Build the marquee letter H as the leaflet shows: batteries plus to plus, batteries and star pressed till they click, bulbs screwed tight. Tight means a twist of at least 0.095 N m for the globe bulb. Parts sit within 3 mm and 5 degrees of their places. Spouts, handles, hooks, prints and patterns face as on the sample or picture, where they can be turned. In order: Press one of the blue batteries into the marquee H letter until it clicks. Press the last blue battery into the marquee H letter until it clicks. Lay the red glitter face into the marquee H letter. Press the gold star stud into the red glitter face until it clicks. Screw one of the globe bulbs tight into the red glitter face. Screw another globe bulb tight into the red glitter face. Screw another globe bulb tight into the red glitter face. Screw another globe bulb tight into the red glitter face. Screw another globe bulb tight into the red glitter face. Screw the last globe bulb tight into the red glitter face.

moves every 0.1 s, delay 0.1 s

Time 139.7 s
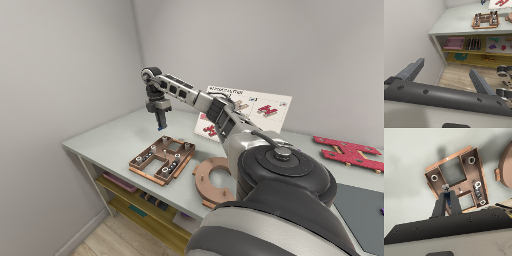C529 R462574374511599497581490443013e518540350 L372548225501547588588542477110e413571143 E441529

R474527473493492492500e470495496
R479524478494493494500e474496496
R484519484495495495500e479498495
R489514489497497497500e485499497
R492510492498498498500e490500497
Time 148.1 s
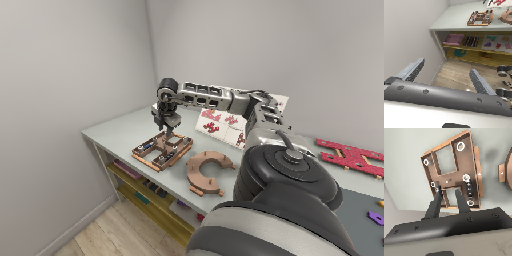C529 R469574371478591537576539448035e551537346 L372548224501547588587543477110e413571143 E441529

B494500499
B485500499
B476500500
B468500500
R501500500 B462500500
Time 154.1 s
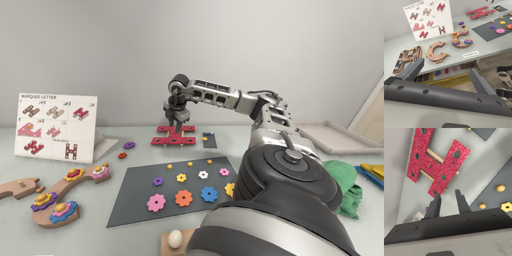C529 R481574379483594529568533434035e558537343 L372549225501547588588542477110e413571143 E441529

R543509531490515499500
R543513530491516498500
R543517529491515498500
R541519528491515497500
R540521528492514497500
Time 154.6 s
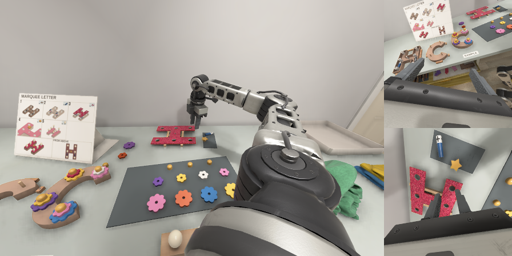C529 R504579396491599514547517413035e562537340 L372549225501547588588542477110e413571143 E441529

R537523526493513497500
R531521522494511497500
R524517517496509497500
R517512513497507498500
R513509509498505498500
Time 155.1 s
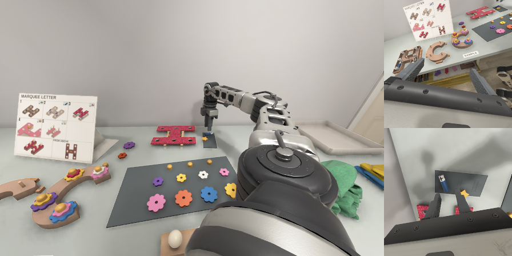C529 R523591409498600502525502403035e556538344 L372549225501547588588542477110e413571143 E441529

R508506506499503499500
R504503504
R502501502500501499500
R502501501
hold
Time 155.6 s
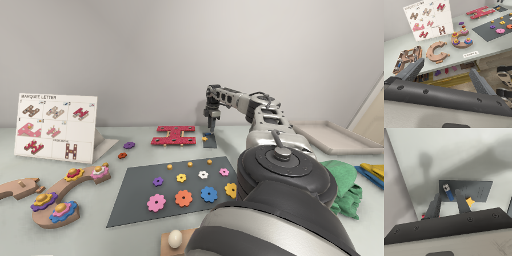C529 R526593411500600500521500402035e554539345 L372549225501547588588542477110e413571143 E441529

hold
hold
R499502500500497500500
R497504499500494501500
R495508499500491501500
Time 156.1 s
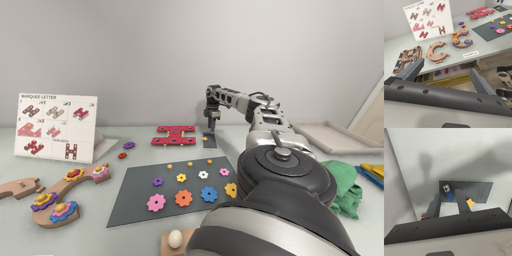C529 R526594411500600500525500403035e554539345 L372549225501547588588542477110e413571143 E441529

R495511499500489500500
R496513500500491500500
R498512500500495500500
R499509500
R499506500
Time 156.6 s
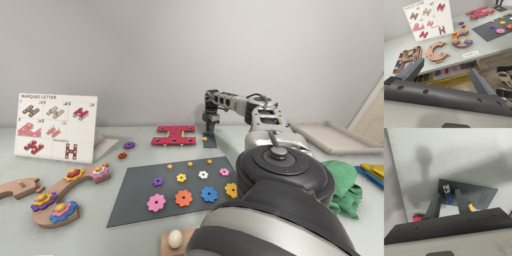C529 R524600411500600500537500407035e553540345 L372549225501547588588542477110e413571143 E441529

R500504500
hold
hold
hold
R500500500500500500465 L502500495499498497500
R500499500 L505500490498497494500
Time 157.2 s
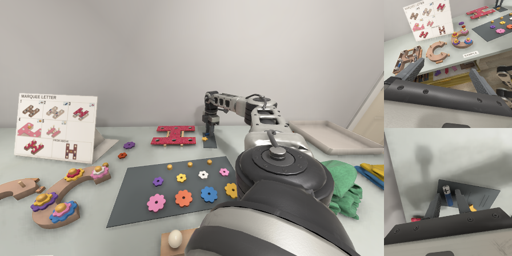C529 R524601411500600500537500407034e553540345 L372549225501547588588542477110e413571142 E441529

R500493500 L509501483498494490500
R500485500 L511501478497492487500
R499476499 L513501476496492486500
R496470497500499500500 L513500476496492486500
R487470489500497500500 L512501476496492486500
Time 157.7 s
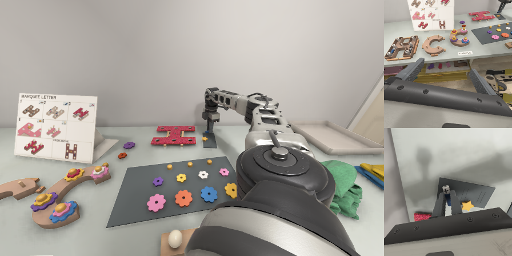C529 R524594411500600500537500407013e554538345 L377549214500552586597522487110e420569133 E441529

R477473481500495500500 L512501476496492486500
R470476475500493500500 L510501481497494488500
R465478472499492500500 L507501487498496492500
R462480470499491500500 L504500493499498496500
R461482469499491500500 L502500497500499498500
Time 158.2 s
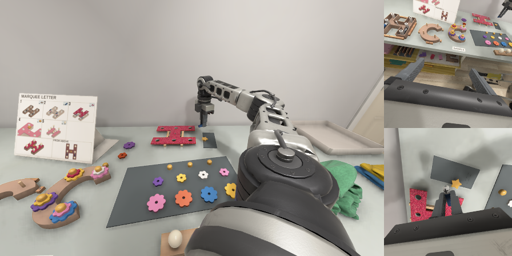C529 R512581401500600501546501411013e556537344 L382549205501556583600502497110e424568129 E441529

R461484468499491500500 L500500499
R461485468500491500500e488495505 Le500500500
R460488468500491500500
R460490468500491500500
R460494468499491500500
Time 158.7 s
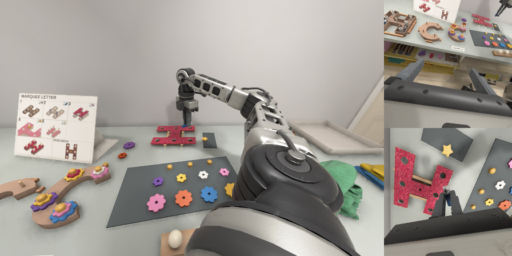C529 R489572382500600501562500421013e548536347 L382549204502556583600500498110e424569129 E441529

R460495468499491500500
R459497467499491500500
R460500467500491500500
R463501470500492501500e473497504
R467501474500493501500e477495502
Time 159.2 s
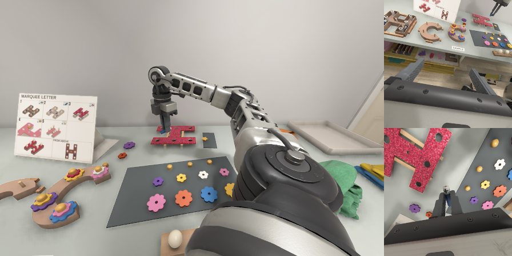C529 R467571365501600500574500433013e534535350 L382549204502556583600500498110e424569129 E441529

R478501482500495500500e484496501
R489501491500497500500e490501501
Re498501500
hold
hold
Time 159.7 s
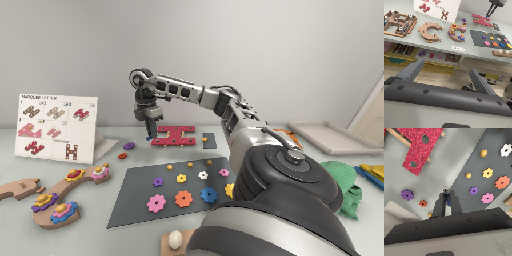C529 R459571358500600500578500438013e529534350 L382550204502556583600500498110e424569129 E441529

hold
B499500501
B491500509
B478500523
R500499499 L502499498 B462499538
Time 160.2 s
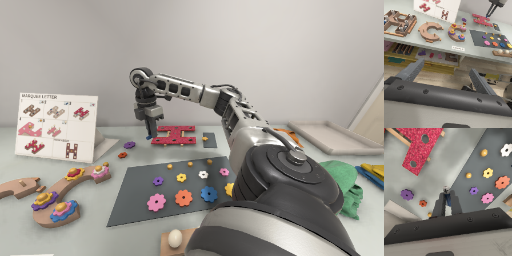C529 R460571358500600500578500437013e529534349 L382549204502556583600500498110e427569126 E441529

B450498550
R500499499 L501500498500499500500 B443497557
B443497559
L500500500 B447497555
B456498546
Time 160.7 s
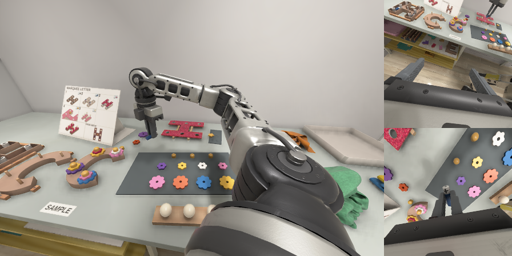C529 R459571358500600500578500437013e528534350 L382549204501556583600500499110e424569129 E441529

B469498533
B485499517
L499501503 B499500509
R500501501 B511500517
B520501535
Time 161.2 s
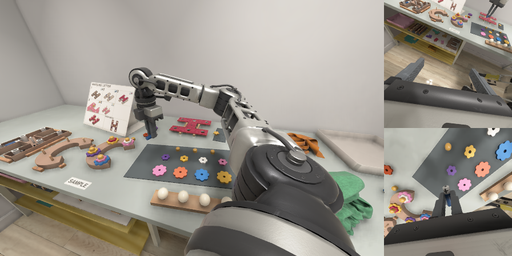C529 R459571358500600500578500437013e527534351 L382549204501556583600500499110e424569128 E441529

R499500500 L499500499 B526501551
B531502562
R499500500 L500500499 B533502568
B534502569
R499500499 B532502565
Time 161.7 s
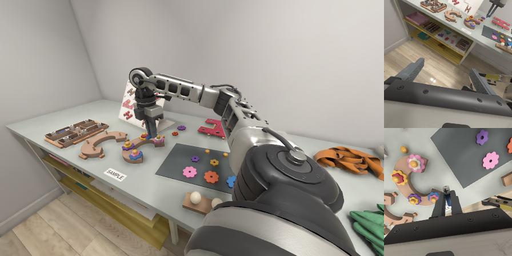C529 R459571358500600500578500437013e524534351 L382549204501556583600500499110e425569127 E441529

B528502556
B521501543
R502500500 B513501528
B506500511
R502499501 L500500501 B505500501
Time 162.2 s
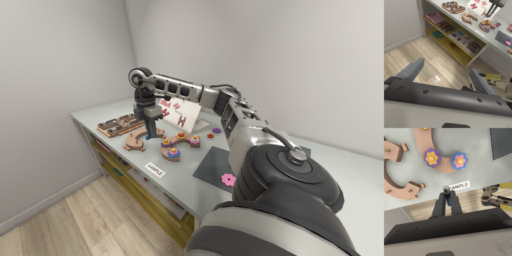C529 R459571358500600500578500437013e529534350 L382549204501556583600500499110e425569129 E441529

B512500498
B522500498
B532500498
L500500501500501500500 B540500498
B548500497
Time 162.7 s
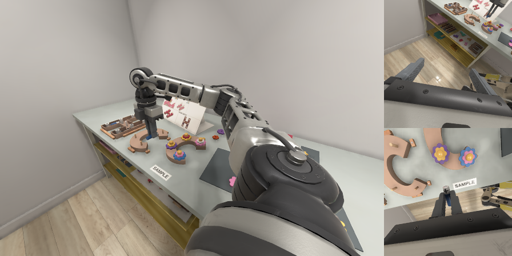C529 R459571358500600500578500437013e527534351 L382549204501556583600500499110e422569130 E441529

B554500497
B560500497
B564500496
B567499496
B569499496
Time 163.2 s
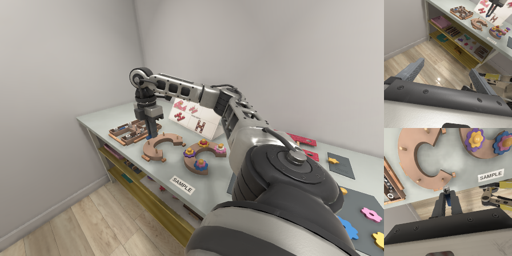C529 R459571358500600500578500437013e526534352 L382549204502556583600500498110e421569131 E441529

B571500496
B571500495
B570500496
B568500496
B564500496
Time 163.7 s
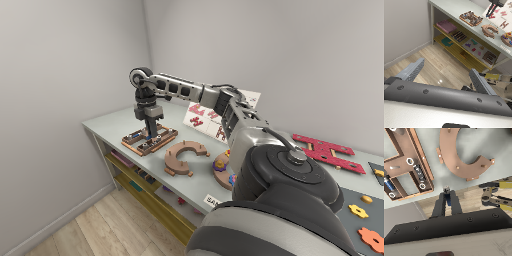C529 R459571358500600500578500437013e526534352 L382549204502556583600500498110e421569131 E441529

B559499496
B554499497
B548500497
B540500498
B532500498
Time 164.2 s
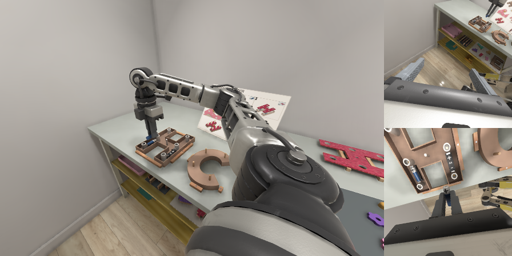C529 R460571358500600500578500437013e528534351 L382549204502556583600500498110e423569130 E441529

B524500499
B515500499
hold
hold
hold
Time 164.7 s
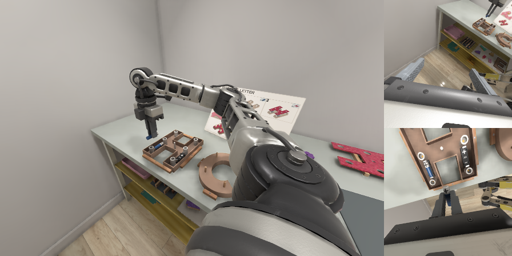C529 R460571358500600500578500437013e529534350 L382549204502556583600500498110e424569129 E441529

hold
hold
hold
hold
B509500496
B523500491
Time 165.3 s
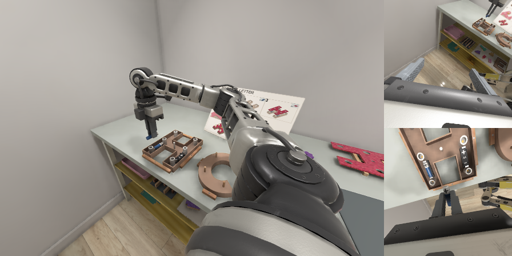C529 R459571358500600500578500437013e528534350 L382549204502556583600500498110e424569129 E441529

B533500487
B530500488
B517500492
B504500494
B498500489
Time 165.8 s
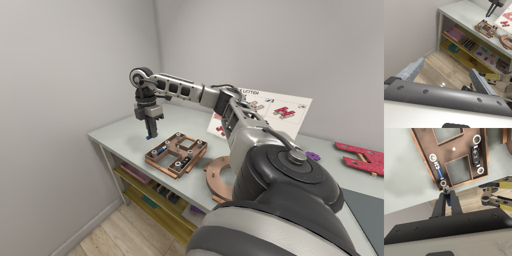C529 R460571358500600500578500437013e529534350 L382549204502556583600500498110e424569129 E441529

B498500480
B500499469
R501500501 L500500501 B500500460
B500500451
L500500501 B500500443
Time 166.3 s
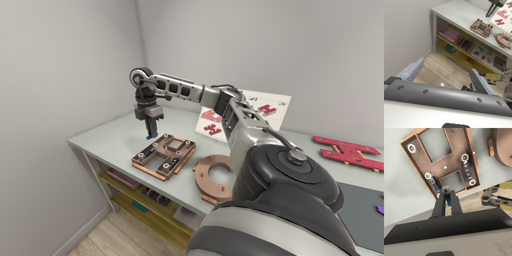C529 R460571358500600500578500437013e527534350 L382549204502556583600500498110e426569127 E441529

B501500436
B500500431
R501500500 B500500426
B500500422
B500500419
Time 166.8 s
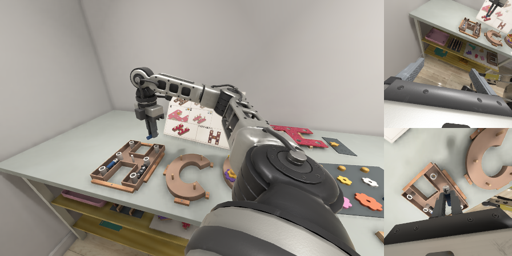C529 R460571359500600500578500437013e529534350 L382549205502556583600500498110e424568129 E441529

B500500418
B500500418
B500500419
B500500421
B500500424
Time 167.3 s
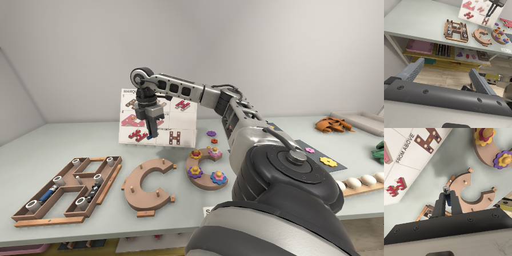C529 R460571359500600500578500437013e526534351 L382549205502556583600500498110e427568126 E441529

B500500428
B500500434
B500500441
B500500448
B500500456
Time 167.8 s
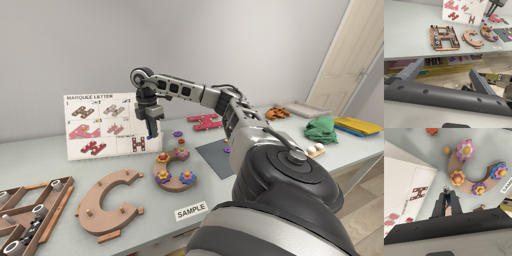C529 R460571358500600500578500437013e529534350 L382549205502556583600500498110e424568129 E441529

R499500499 B500500465
L500500499 B500500474
B500500484
R499500500 L500500498 B500500493
L500500499
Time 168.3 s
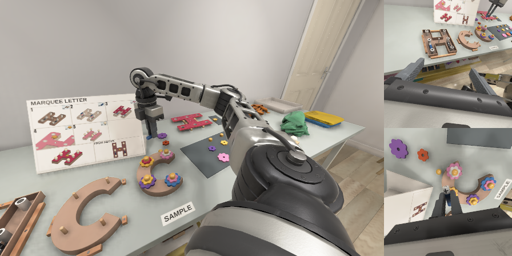C529 R460571358500600500578500437013e529534350 L382549204502556583600500498110e424569129 E441529

hold
hold
hold
E507501
E527503
E558505
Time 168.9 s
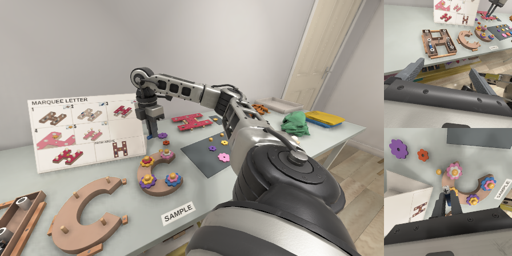C529 R464571359500600500576500435013e533534349 L382549208504556583600500495110e421569131 E443529

E592508
E621511
E641513
E650514
E646514
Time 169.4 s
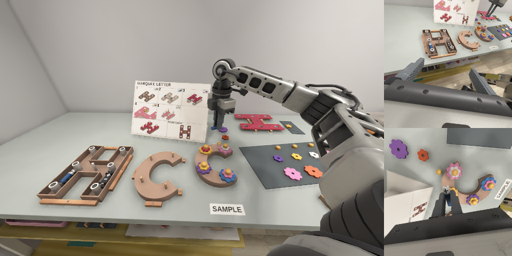C532 R536570359500600500532500405013e590533315 L388548270546556569583500445110e383567184 E473532

E630512
E604509
E569506
hold
hold
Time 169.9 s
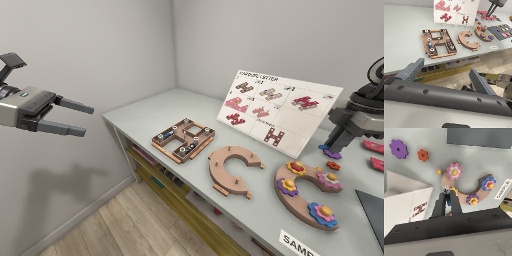C535 R605568315500600500473500404013e624532248 L433547326577556531537500407110e380566258 E508535

hold
hold
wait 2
R498500501
R489500504500497500500
R478499508501493501500
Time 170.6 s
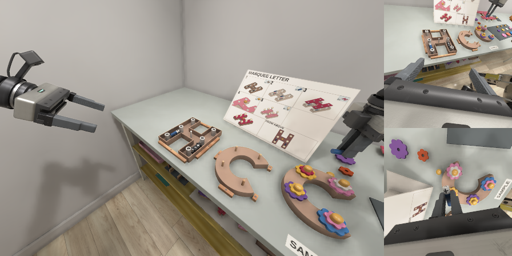C535 R606568313500600500471500404013e624531247 L435547327578556529535500406110e380566260 E509535

R463499513502488501500
R453499517502485502500
R447500519502484502500
R447500519503484502500
R447502519503484502500
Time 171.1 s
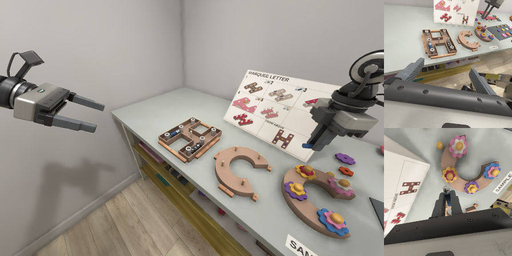C535 R586568320498600502492502400013e620531257 L435547327578556529535500406110e380566260 E509535

R448503519503484502500
R448505519503484502500
R448506519503484502500e474498529
R448509519503485501500
R449510519504485501500
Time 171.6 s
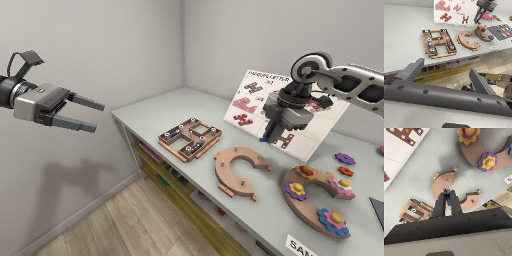C535 R555571331493600506524508403013e604531276 L435547327578556529535500406110e380566260 E509535

R449513518504484501500
R450514518504484501500
R450515518504485501500
R450516518504485501500
R451518518504485500500
